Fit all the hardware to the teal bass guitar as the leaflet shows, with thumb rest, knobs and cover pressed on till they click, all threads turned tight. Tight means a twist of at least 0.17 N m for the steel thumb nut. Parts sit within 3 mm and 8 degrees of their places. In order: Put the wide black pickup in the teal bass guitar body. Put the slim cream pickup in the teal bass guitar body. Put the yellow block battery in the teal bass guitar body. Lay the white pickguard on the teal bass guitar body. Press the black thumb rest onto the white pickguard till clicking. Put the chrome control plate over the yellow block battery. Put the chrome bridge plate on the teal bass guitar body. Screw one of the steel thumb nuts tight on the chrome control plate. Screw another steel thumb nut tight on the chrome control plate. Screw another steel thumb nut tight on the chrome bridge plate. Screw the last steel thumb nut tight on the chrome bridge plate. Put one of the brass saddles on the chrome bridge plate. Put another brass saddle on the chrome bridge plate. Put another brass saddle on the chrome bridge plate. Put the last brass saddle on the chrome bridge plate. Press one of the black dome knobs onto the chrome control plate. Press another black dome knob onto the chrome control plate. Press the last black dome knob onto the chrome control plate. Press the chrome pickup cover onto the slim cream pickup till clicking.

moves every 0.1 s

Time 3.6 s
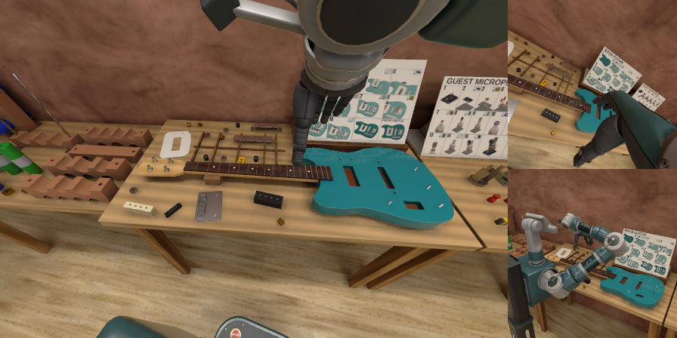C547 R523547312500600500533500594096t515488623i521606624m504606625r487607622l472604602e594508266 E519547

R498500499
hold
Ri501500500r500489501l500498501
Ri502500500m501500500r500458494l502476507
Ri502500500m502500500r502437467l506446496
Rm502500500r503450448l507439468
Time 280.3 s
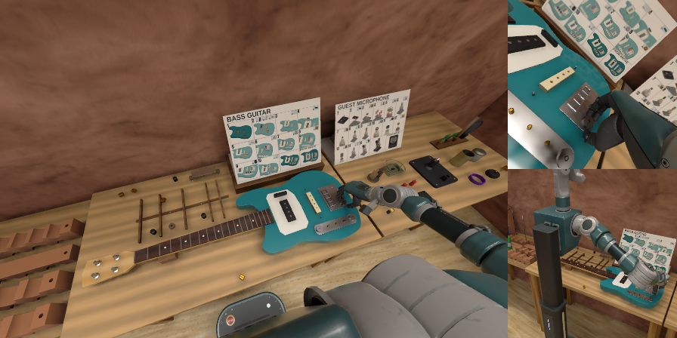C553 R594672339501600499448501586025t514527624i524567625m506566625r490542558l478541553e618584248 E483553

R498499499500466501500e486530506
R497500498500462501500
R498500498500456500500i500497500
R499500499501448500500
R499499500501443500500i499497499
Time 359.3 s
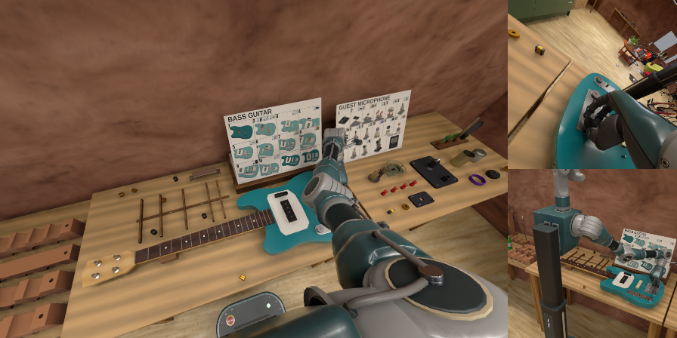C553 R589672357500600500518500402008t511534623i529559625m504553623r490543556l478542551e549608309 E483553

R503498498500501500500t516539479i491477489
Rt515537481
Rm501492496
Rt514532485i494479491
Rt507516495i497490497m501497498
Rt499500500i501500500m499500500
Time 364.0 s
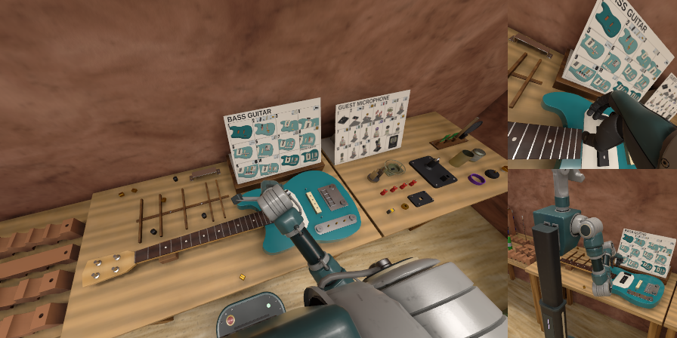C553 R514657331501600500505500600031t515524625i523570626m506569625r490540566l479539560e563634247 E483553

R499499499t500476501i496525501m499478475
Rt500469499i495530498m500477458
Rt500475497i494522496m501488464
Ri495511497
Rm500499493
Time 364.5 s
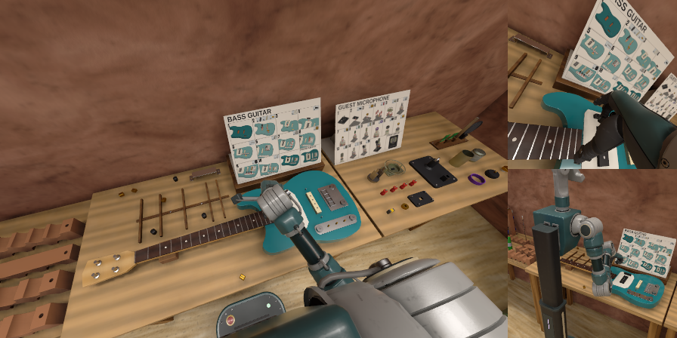C553 R514656331501600500505500600070t515490624i516605624m506543579r490540566l479539560e563635247 E483553

Rm500500495
Rt500499500
B502502504
B506509515
B511518531
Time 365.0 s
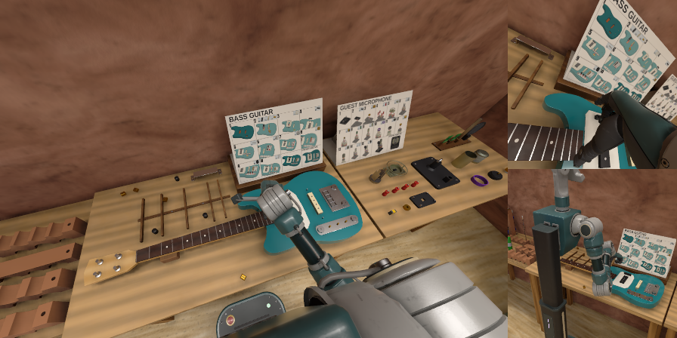C553 R513656332500600500505500600072t515488623i515606624m506543575r490540566l479539560e561635247 E483553

B516527545
B520534557
B522539565
B524543571
B524544573
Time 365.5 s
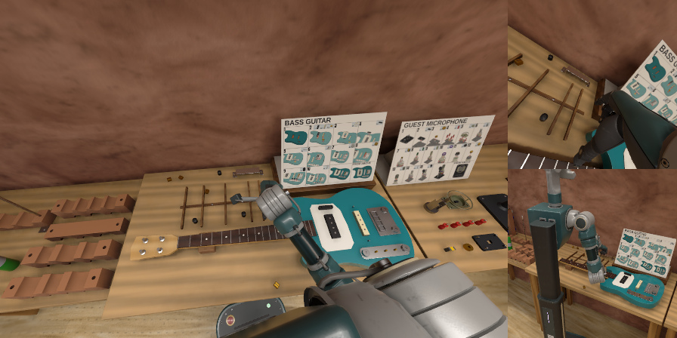C553 R513656331500600500505500600072t515488623i515606624m506543574r490540566l479539560e562635246 E483553

B524544573
B523542570
B521538564
B518532555
B514525543
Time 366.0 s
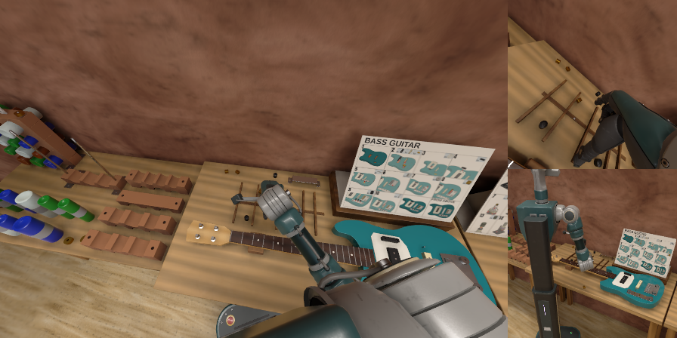C553 R514656331501600500505500600072t515488623i515606624m506543574r490540566l479539560e561634247 E483553

B510517529
B505508515
hold
hold
hold
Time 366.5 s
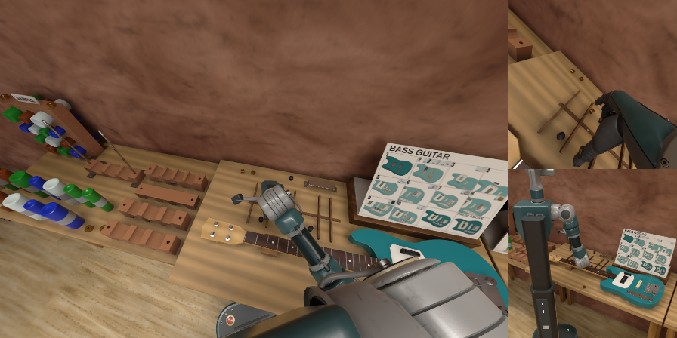C553 R514656331501600500505500600072t515488623i515606624m506543574r490540566l479539560e563634246 E483553

hold
hold
hold
hold
hold
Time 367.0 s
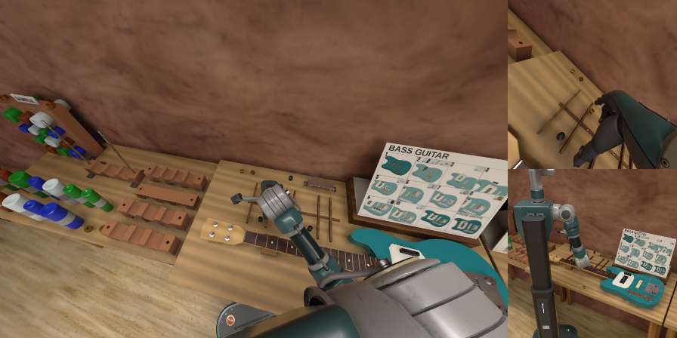C553 R514656331501600500505500600072t515488623i515606624m506543574r490540566l479539560e563635247 E483553

hold
hold
E496500
E477500
E446500
E412500
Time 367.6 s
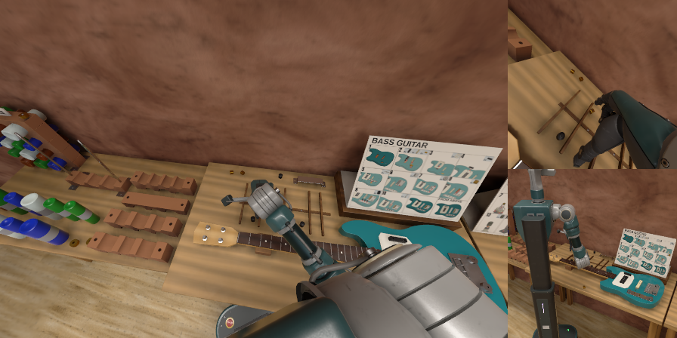C553 R501656332501600500493500600072t515488623i515606624m506543574r490540566l479539560e560635254 E475553

E383500
E365500
E361500
E372500
E395500
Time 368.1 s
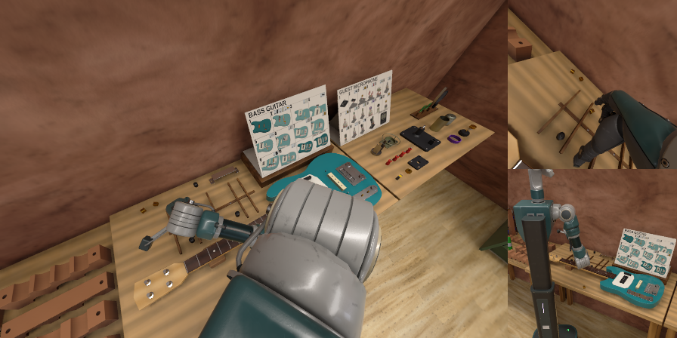C553 R437656308501600500431500572072t515488623i515606624m506543574r490540566l479539560e532634286 E436553

E430500
hold
hold
hold
hold
hold
